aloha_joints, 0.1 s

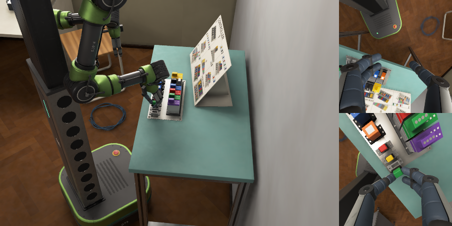R joints 0 -29 111 34 -95 63, 263 -167 94, 10 -4 -99, 41 -91 8, 10, tips 0 -6 144, 12 20 147, -12 21 147. L joints -39 -31 130 -38 -105 -82, 257 154 200, 2 -7 -100, 40 91 -5, 61, tips 0 39 146, 12 -39 147, -12 -39 147. Torso joints 827. Base. Camera -328 -1217 1303, 37 57 -73, 84 -54 1
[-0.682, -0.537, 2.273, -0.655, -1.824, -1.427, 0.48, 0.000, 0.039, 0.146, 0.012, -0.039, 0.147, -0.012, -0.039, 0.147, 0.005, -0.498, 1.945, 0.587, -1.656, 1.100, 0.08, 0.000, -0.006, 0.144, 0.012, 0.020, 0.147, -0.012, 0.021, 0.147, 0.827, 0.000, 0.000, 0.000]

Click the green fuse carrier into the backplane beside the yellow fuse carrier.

[-0.683, -0.537, 2.273, -0.654, -1.824, -1.426, 0.48, 0.000, 0.039, 0.145, 0.012, -0.038, 0.147, -0.012, -0.039, 0.147, 0.002, -0.488, 1.875, 0.588, -1.612, 1.058, 0.00, 0.000, 0.009, 0.136, 0.012, -0.005, 0.138, -0.012, 0.021, 0.147, 0.827, 0.000, 0.000, 0.000]
